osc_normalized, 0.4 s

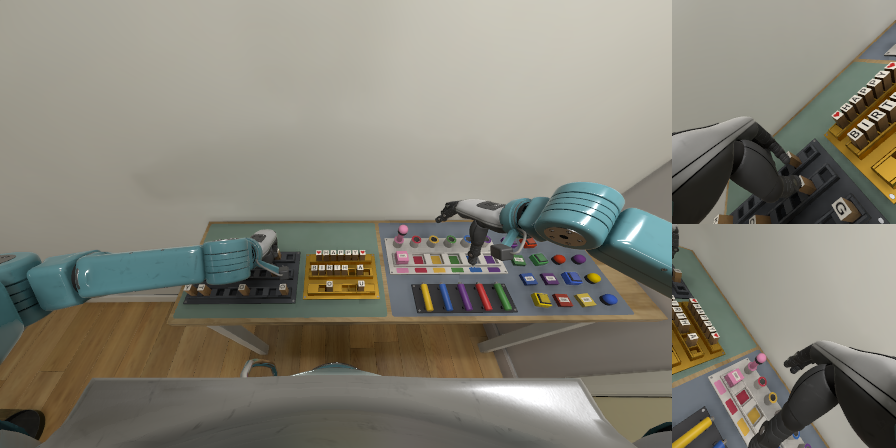R 399 -272 202, 0 0 -100, 96 30 0, 96, tips 15 -12 123, 21 106 124, 4 106 125. L 397 164 100, 0 0 -100, -100 -1 0, 11, tips 15 -29 124, 15 -65 125, 6 -43 73. Base. Head 0 53. Camera 115 0 625, 61 0 -80, 0 -100 0

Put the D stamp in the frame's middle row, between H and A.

[0.000, 0.000, 0.000, 0.000, 0.000, 0.000, -1.00, 0.000, 0.000, 0.000, 0.000, 0.000, 0.000, 0.000, 0.000, 0.000, -0.010, 0.551, -0.040, 0.000, 0.000, 0.000, 0.78, 0.000, 0.000, 0.000, 0.000, 0.000, 0.000, 0.001, -0.005, 0.009, 0.000, 0.000, 0.000, 0.000, 0.000]
